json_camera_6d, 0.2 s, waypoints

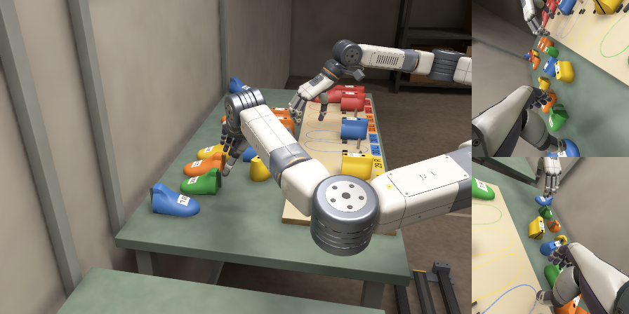R 228 -118 1280, -3 83 55, -95 16 -28, 64, tips 15 7 124, 21 87 125, 4 86 125, -12 87 121, -27 89 109. L -12 12 1034, -35 79 50, -22 45 -87, 83, tips 15 2 124, 21 -96 126, 4 -96 126, -13 -96 121, -28 -96 106. Base. Camera 585, -2 -89 -45
{"right": {"position": [0.228, -0.118, 1.280], "rotation": [0.324, 0.531, -0.783, -0.946, 0.160, -0.283], "gripper": 0.064, "thumb": [0.015, 0.007, 0.124], "index": [0.021, 0.087, 0.125], "middle": [0.004, 0.086, 0.125], "ring": [-0.012, 0.087, 0.121], "little": [-0.027, 0.089, 0.109]}, "left": {"position": [-0.012, 0.012, 1.034], "rotation": [0.910, 0.415, -0.019, -0.223, 0.449, -0.865], "gripper": 0.083, "thumb": [0.015, 0.002, 0.124], "index": [0.021, -0.096, 0.126], "middle": [0.004, -0.096, 0.126], "ring": [-0.013, -0.096, 0.121], "little": [-0.028, -0.096, 0.106]}, "base": [0.000, 0.000, 0.000]}

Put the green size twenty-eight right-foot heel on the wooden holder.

{"right": {"position": [0.191, -0.127, 1.305], "rotation": [0.129, 0.503, -0.854, -0.992, 0.069, -0.109], "gripper": 0.064, "thumb": [0.015, 0.007, 0.124], "index": [0.021, 0.086, 0.125], "middle": [0.004, 0.085, 0.125], "ring": [-0.012, 0.087, 0.122], "little": [-0.027, 0.090, 0.109]}, "left": {"position": [-0.067, 0.016, 1.031], "rotation": [0.921, 0.390, 0.009, -0.180, 0.446, -0.877], "gripper": 0.083, "thumb": [0.015, 0.003, 0.124], "index": [0.021, -0.096, 0.125], "middle": [0.004, -0.097, 0.126], "ring": [-0.013, -0.096, 0.121], "little": [-0.027, -0.096, 0.107]}, "base": [0.000, 0.000, 0.000]}
